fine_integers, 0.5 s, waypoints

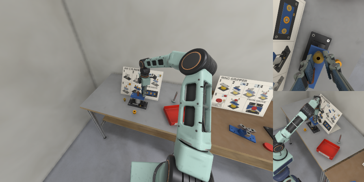R 594 97 163, 0 -1 -100, -94 -35 0, 25. Base. Camera 4 139 717, 75 3 -67, 4 -100 0
59429,9705,16329,25738,-17891,62,2451,0,0,0

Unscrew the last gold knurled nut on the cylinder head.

59439,9579,16340,31144,-3742,-32,2026,-8,3,-1
